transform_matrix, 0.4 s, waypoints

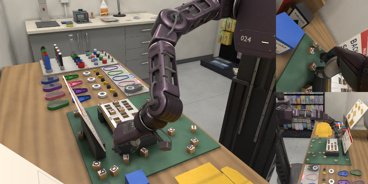R 590 -91 55, -20 -28 -94, 82 -57 -1, 15, tips 13 20 104, 13 59 105, 6 36 63, -8 34 55, -18 32 50. Base. Camera 867 297 491, -57 -68 -46, -77 64 0
matrix: 0.531 0.823 -0.201 0.590 0.773 -0.568 -0.283 -0.091 -0.347 -0.005 -0.938 0.055; gripper: 0.015; thumb: 0.013 0.020 0.104; index: 0.013 0.059 0.105; middle: 0.006 0.036 0.063; ring: -0.008 0.034 0.055; little: -0.018 0.032 0.050
base: 0.000 0.000 0.000

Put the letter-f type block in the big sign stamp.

matrix: 0.530 0.825 -0.196 0.590 0.776 -0.565 -0.281 -0.091 -0.343 -0.003 -0.939 0.040; gripper: 0.008; thumb: 0.013 0.022 0.104; index: 0.013 0.055 0.105; middle: 0.005 0.036 0.063; ring: -0.008 0.033 0.056; little: -0.018 0.033 0.050
